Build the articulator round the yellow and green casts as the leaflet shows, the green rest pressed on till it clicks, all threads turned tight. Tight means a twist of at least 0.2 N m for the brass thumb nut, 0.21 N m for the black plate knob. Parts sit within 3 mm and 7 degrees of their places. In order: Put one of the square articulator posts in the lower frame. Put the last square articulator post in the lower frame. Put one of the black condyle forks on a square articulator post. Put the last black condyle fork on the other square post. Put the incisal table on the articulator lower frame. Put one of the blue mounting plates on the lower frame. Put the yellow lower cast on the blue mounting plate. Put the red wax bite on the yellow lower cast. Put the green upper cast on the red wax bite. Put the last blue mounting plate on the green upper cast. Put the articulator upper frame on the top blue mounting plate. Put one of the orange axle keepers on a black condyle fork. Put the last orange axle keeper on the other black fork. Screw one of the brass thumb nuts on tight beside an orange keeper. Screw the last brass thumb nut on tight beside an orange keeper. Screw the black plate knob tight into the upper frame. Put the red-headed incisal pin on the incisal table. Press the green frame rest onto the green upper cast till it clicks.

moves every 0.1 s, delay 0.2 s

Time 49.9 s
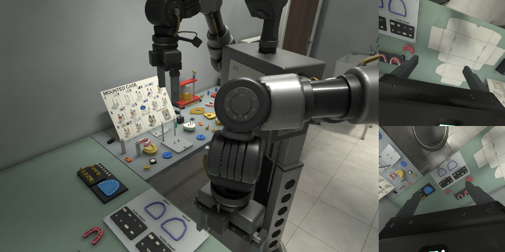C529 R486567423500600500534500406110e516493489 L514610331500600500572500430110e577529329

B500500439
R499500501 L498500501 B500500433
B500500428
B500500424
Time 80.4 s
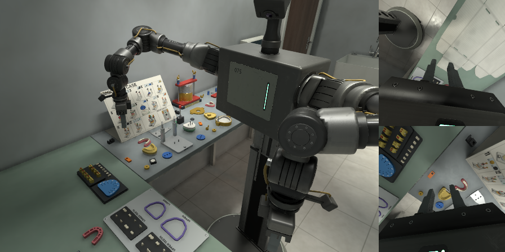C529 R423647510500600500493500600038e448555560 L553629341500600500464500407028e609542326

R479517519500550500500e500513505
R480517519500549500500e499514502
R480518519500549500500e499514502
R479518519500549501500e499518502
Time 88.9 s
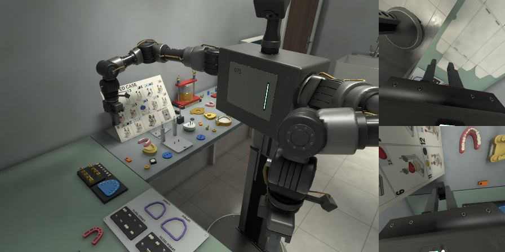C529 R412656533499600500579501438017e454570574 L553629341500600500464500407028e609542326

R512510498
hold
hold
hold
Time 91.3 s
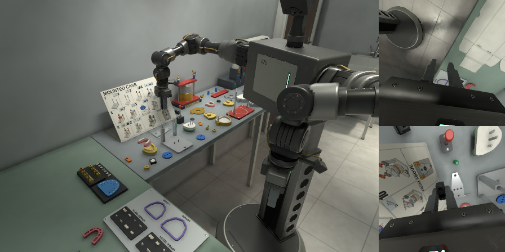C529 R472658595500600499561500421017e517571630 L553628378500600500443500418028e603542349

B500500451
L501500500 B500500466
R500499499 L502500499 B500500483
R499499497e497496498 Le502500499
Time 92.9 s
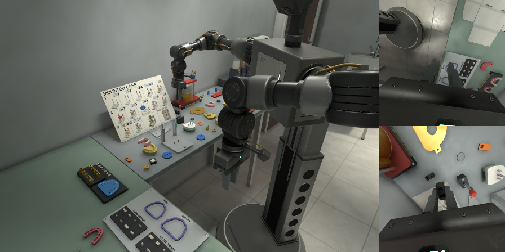C529 R487655613499600500555500416017e535569642 L535629389500600500431500428028e580542353

R484490427501456500500
R484492423500452499500
R485492422500451499500
R485492424500452500500e457487444
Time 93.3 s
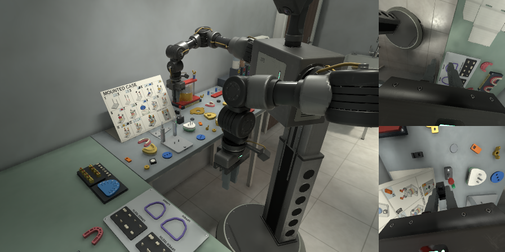C529 R481651585500600500592500461017e518562628 L534629389500600500431500428028e580542353

R485492424500452500500e460486438
R484491422500452500500e464486435
R484492424500453500500e470489435
R485495429499457500500e476492437
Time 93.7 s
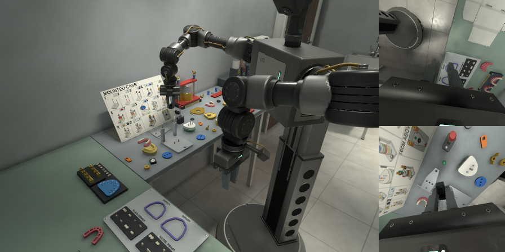C529 R476649560500600501599500516017e503557605 L534628389500600500431500428028e580542353

R488499440499463500500
R492502459499474500500
R496505478500484501500
R498507493
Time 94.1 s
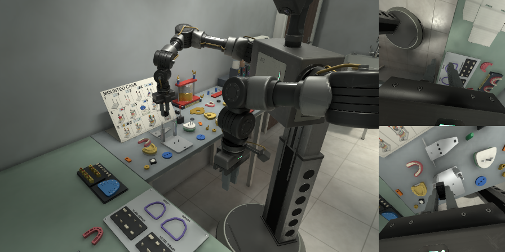C529 R471647534501600501576499565017e495555583 L534629388500600500431500428028e580542353

R499507499
R500505501
R500502500
R500501500
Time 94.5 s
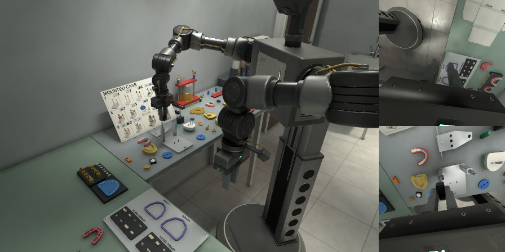C529 R470650531500600501570500571017e495556581 L534629389500600500431500428028e580542353

hold
hold
hold
R500502501499499499500
R499504502
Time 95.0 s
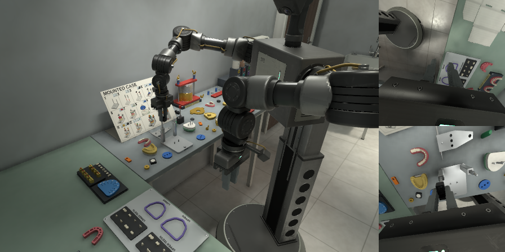C529 R470650531500600501570500571017e494556581 L534629389500600500431500428028e580542353

R499505502
R500506501
R501509500
R501513500
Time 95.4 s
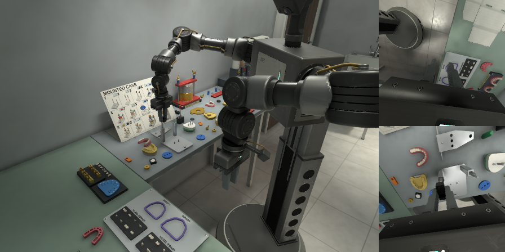C529 R470652531501600500570500572017e494558581 L534629389500600500431500428028e580542353

R500520500
R499526500
R500525500
R499518501
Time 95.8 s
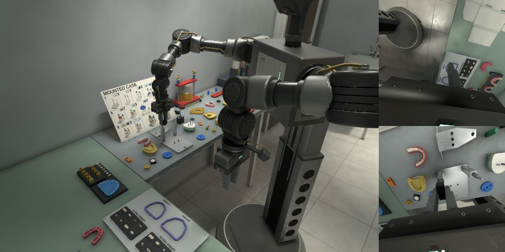C529 R470660531501600500570500572017e494562580 L535629389500600500431500428028e580542353

R499509501
hold
hold
hold
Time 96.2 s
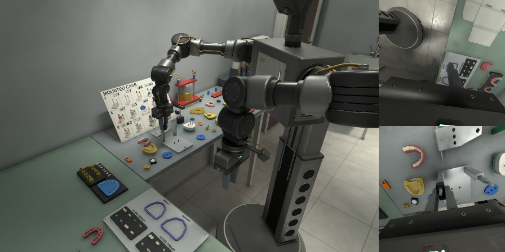C529 R470663531500600500570500572017e493566580 L535629389500600500431500428028e580542353

hold
R500501501500500500511
hold
hold
hold
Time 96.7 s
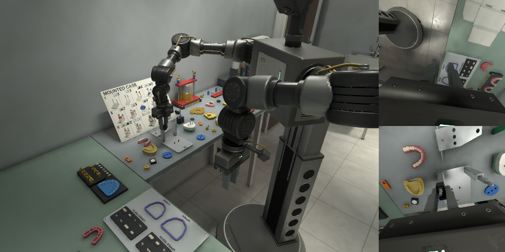C529 R470663531500600500570500572028e493566580 L535629389500600500431500428028e580542353

R500499500
hold
hold
hold
R500493500
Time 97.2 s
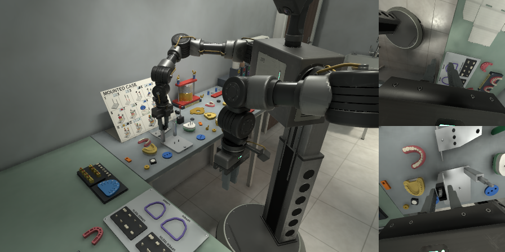C529 R470663531500600500570500572028e493566580 L534629389500600500431500428028e580542353

R500483501
R501469503e503478505
R503460508500502500500e506471512
R509461523500510500500
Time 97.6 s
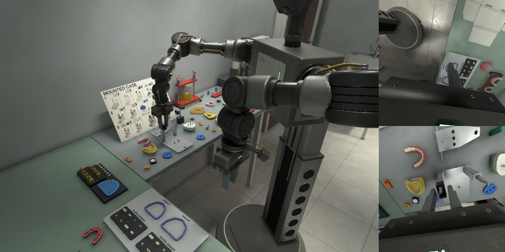C529 R470658532500600500570500572028e494562581 L534629389500600500431500428028e580542353

R515471541500519500530
R521484558500527500500
R523494566500530500500
R525499571500531499500
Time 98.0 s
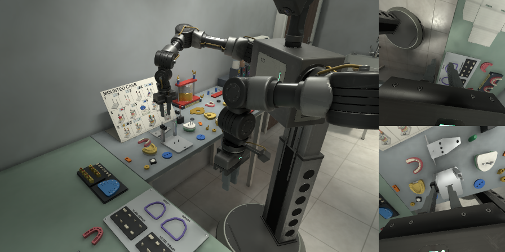C529 R475646548500600500586500552036e499555596 L534629389500600500431500428028e580542353

R525500570500531499500e537504563
R525501570500530499500e542506561
R523502568500529500500e545508556
R520506570501529500500e546514551
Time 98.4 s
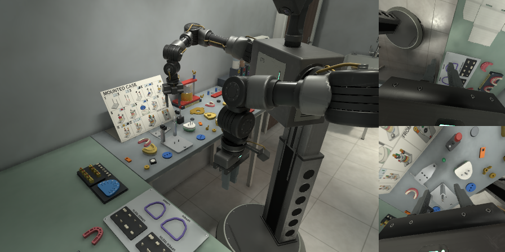C529 R485646574500600499599500514058e513557621 L534629389500600500431500428028e580542353

R516511572501531500500e546515544
R509518571500533499500
R501524569500535500500
R493532564501535500500
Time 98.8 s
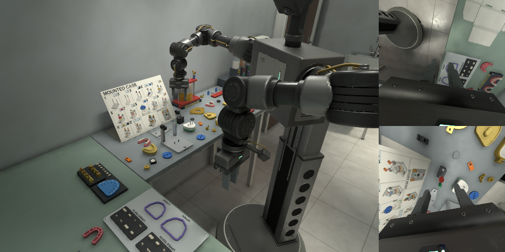C529 R490650598500600499598500478058e530562638 L535628389500600500431500428028e580542353

R487538558501533500500
R485541548501529500500
R487541537501523500500
R491541524501514500500
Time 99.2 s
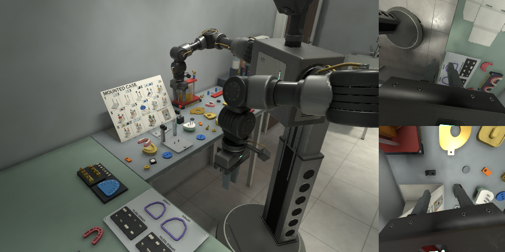C529 R486663620500600499579499439058e536569643 L535629389500600500431500428028e580542353

R494538513
R497531505500501501500
R498522500
R500513499
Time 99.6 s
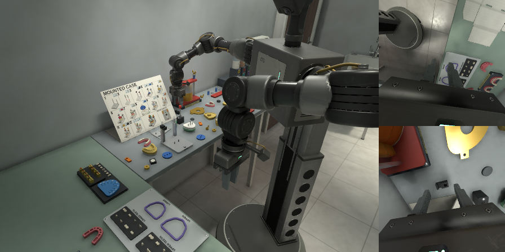C529 R484677627501600500571499429058e533574641 L534629389500600500431500428028e580542353

R500505499
hold
hold
hold
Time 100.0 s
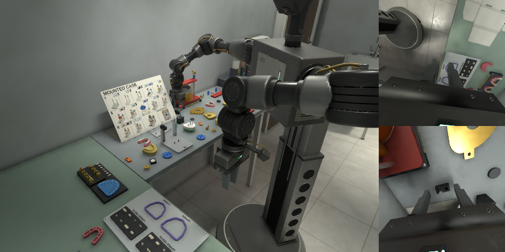C529 R484681627500600500571500429058e532576640 L534629389500600500431500428028e580542353

R499503499500498500500
R498507498500496500500
R499512498500496500500
R500515499
R500516500
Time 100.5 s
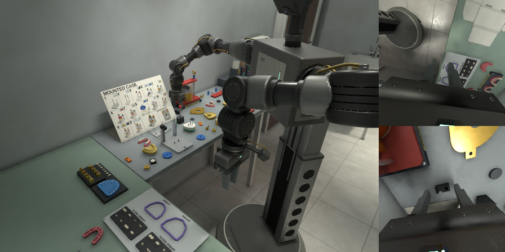C529 R483683627500600500573500432058e531577639 L534629389500600500431500428028e580542353

R500513500
R500508500
hold
hold
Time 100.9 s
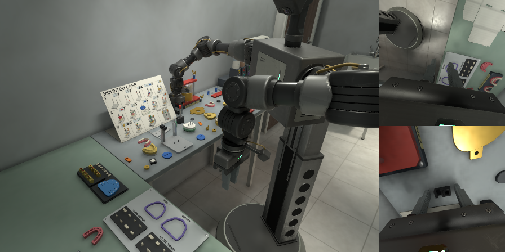C529 R483688627500600500574500432058e529579638 L534629389500600500431500428028e580542353

R500499500500500500460
R500499500500500500460
R500500500500500500460
R500500500500500500460
R500500500500500500460
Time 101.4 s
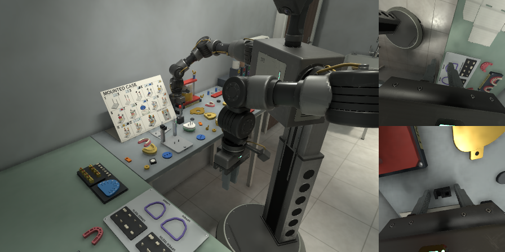C529 R483688627500600500574500432040e529579638 L534629389500600500431500428028e580542353

hold
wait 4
R500492500
R500481500
R500465500
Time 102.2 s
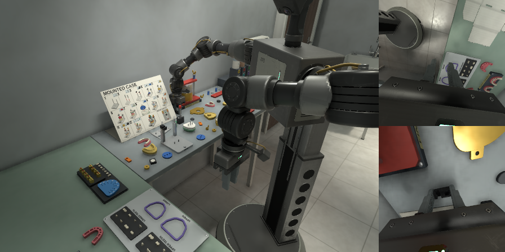C529 R483686627500600500574500432037e529579638 L534629389500600500431500428028e580542353

R501454500
R501447500
R500445498
R500447492500496500500
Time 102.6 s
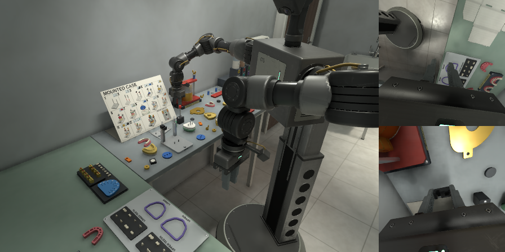C529 R483669627500600500574500432037e535573642 L535629389500600500431500428028e580542353

R500453484500489499500
R500466475501474499500e496485498
R500478467501460499500e490487494
R501489461500451500500e487490491
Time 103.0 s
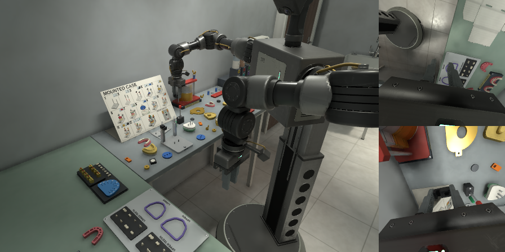C529 R483654622500600500583500444037e537567643 L535629389500600500431500428028e580542353

R501494456500449500500e484492489
R500496454500448500500
R500496454500449500500
R500496454500448499500
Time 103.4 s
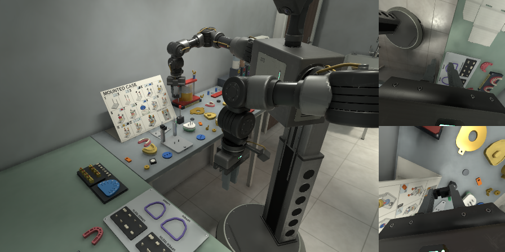C529 R483651604499600501599500514037e531564639 L534629389500600500431500428028e580542353

R500495454500449499500
R501496454500450500500e476490477
R501496454499450500500e477489476
R501496455499449500500e477489474
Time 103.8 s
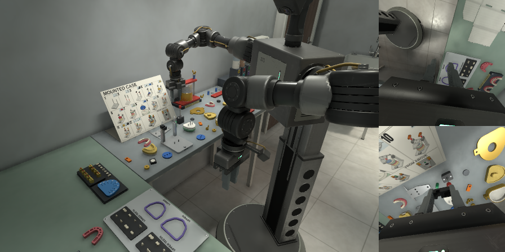C529 R484649588500600501574500567037e521561631 L534629389500600500431500428028e580542353

R500496455500449500500
R501496455500449500500
R501496453500449500500
R501496453500449499500
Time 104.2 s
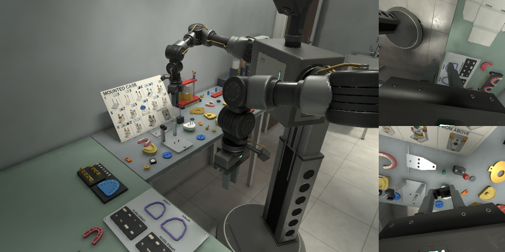C529 R484648571500600500516500599037e512558620 L534629389500600500431500428028e580542353

R500496452500449500500e477490460
R500499456500451500500
R500502463500456500500
R501505474499469500500
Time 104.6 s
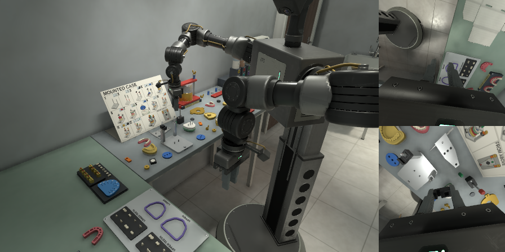C529 R484647554500600501452499588037e504554606 L534629389500600500431500428028e580542353

R500505486499483500500
R500506495499493500500
R500506499
R500505500
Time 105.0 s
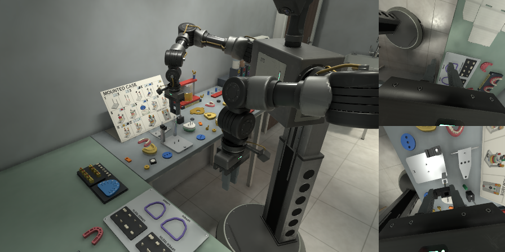C529 R484649546500600500428500569037e501555600 L534629389500600500431500428028e580542353

hold
R500501500
hold
hold
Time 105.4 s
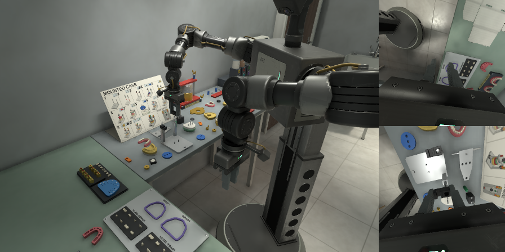C529 R484650546500600500428500569037e500556600 L534629389500600500431500428028e580542353

R501502501
R501505500501501500500
R501510500
R500514500
R500521500
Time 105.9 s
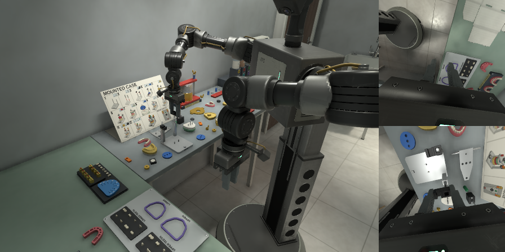C529 R484651547500600500429500570037e500557599 L534629389500600500431500428028e580542353

R500527501
R500526501
R500520500
R500511500
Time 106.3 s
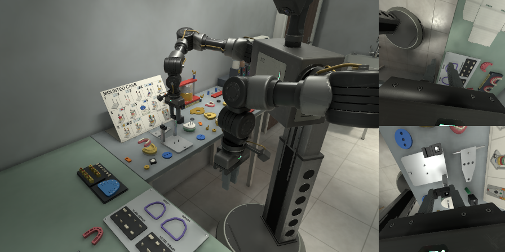C529 R484661547500600501429500570037e499563598 L534629389500600500431500428028e580542353

hold
hold
R500501500
hold
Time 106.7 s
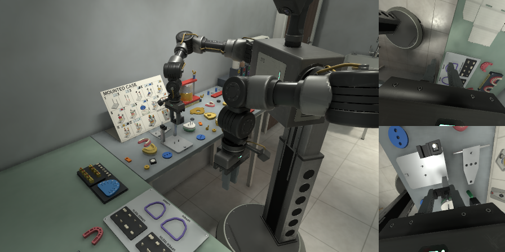C529 R484663547500600501429499570037e499565598 L535629389500600500431500428028e580542353

R500501500500500500511
hold
hold
hold
hold
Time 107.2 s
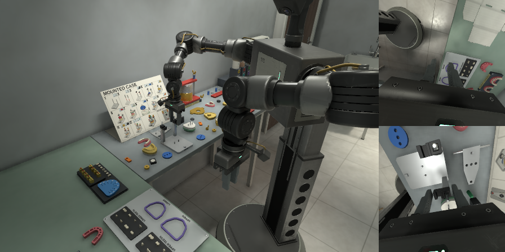C529 R484664547500600501429499570048e498565598 L534629389500600500431500428028e580542353

hold
R500491500e501491501
R499481497499500499500e501485499
R494468488499502499500
R489462475500504500503
R480468457500508500500
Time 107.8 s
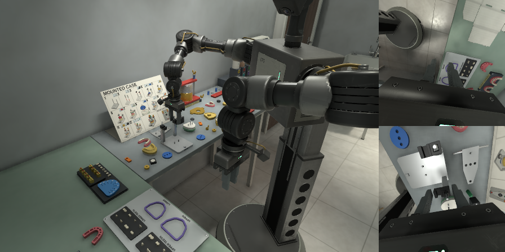C529 R484659546500600500429500570048e499560597 L534629389500600500431500428028e580542353

R473479440500512500500
R468497431500514500500
R468512429500514500500
R469528434500514500500
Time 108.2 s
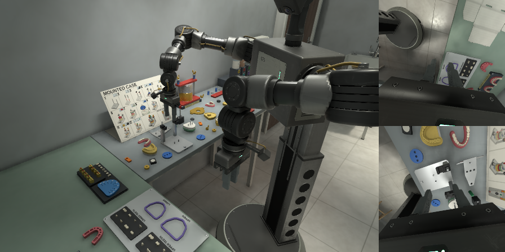C529 R476648529500600500438501578051e494556578 L535628389500600500431500428028e580542353

R472539439500514501500
R475547446500513501500
R478550452500512501500
R483549466500508501500
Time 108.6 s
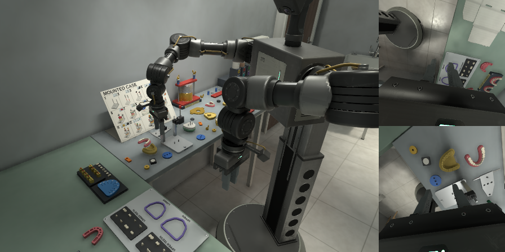C529 R465659504501600500453500588051e492568550 L534629389500600500431500428028e580542353

R489545478500504501500
R494537490
R497527497
R498515501
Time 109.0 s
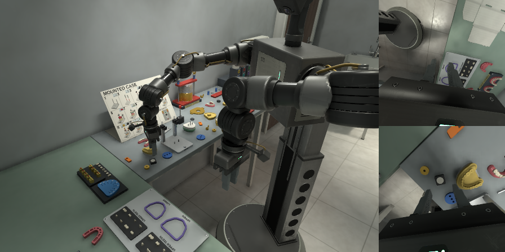C529 R459676491501600500462500592051e498583531 L534629388500600500431500428028e580542353

R499507501
hold
hold
hold
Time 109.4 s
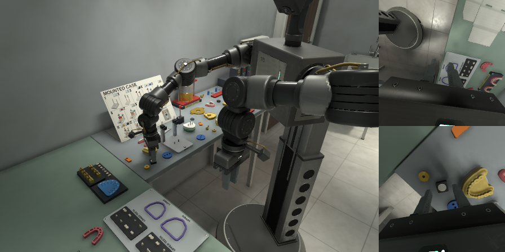C529 R459682491501600500462500592051e499586529 L534629389500600500431500428028e580542353

hold
R501503502
R501507502500499501500
R501512501500498501500
R501513500
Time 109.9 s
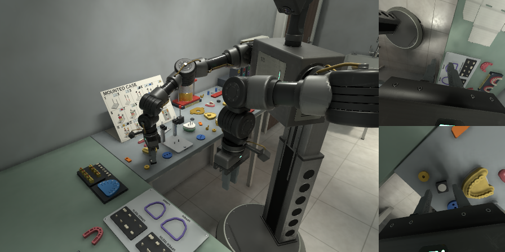C529 R459683491500600500462500592051e499586530 L534629389500600500431500428028e580542353

R500512500
R500509500
R500506500
hold
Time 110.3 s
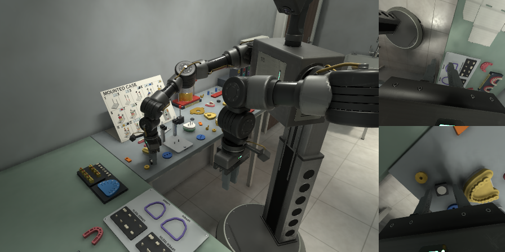C529 R459687491500600500460500592051e500590529 L534629389500600500431500428028e580542353

hold
R500500500500500500460
R500500500500500500460
R500500500500500500460
R500500500500500500460
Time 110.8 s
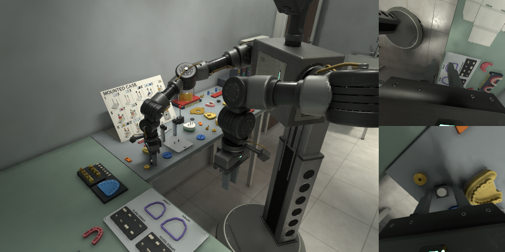C529 R459688491500600500460500592051e500590528 L534629389500600500431500428028e580542353

R500500500500500500466
hold
hold
hold
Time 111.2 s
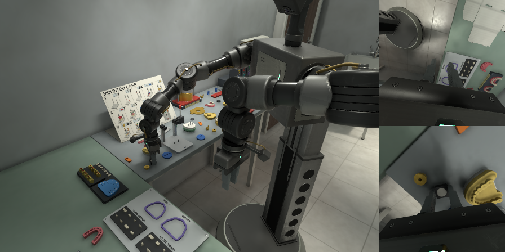C529 R459688491500600500460500592029e500590528 L534629389500600500431500428028e580542353

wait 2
R500492501
R501482501
R502467502
R508459505500499499500
R521461516500495499500e484462541
